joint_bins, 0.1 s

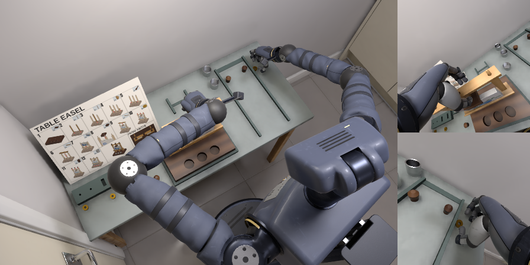R joints 40 54 -63 57 76 -23 14, 592 -478 32, 4 17 -98, 98 -21 0, 19, tips 16 23 106, 17 71 107, 6 44 74, -10 40 66, -21 39 59. L joints 99 16 -105 110 56 -74 90, 499 -32 302, 0 2 -100, -98 20 0, 38, tips 15 -20 124, 24 -73 125, 6 -74 126, -10 -41 61, -22 -40 57. Torso joints 765. Base. Camera 105 339 1405, 28 -27 -92, -67 -74 1

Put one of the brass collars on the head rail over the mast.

128 128 128 128 128 128 128 51 128 128 128 128 128 128 128 128 128 128 128 128 128 128 128 128 128 128 128 128 128 128 102 128 128 128 128 128 128 128 128 128 128 128 129 128 128 128 128 128 128 128
